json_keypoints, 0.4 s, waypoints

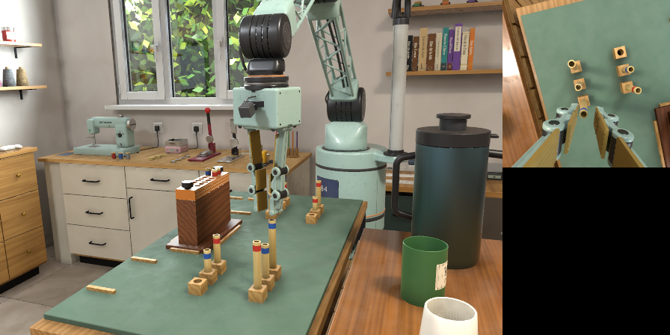R 826 541 190, -1 -2 -100, 24 -97 1, 30. Base. Camera 1357 1271 453, -55 -81 -20, -83 56 -3
{"arm": {"points": [826.7, 542.9, 310.2, 820.0, 565.1, 189.9, 832.1, 517.0, 190.5]}, "base": [0.0, 0.0, 0.000]}

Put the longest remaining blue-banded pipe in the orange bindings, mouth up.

{"arm": {"points": [826.0, 544.0, 279.6, 820.4, 568.3, 159.6, 832.1, 520.2, 159.5]}, "base": [0.0, 0.2, 0.000]}
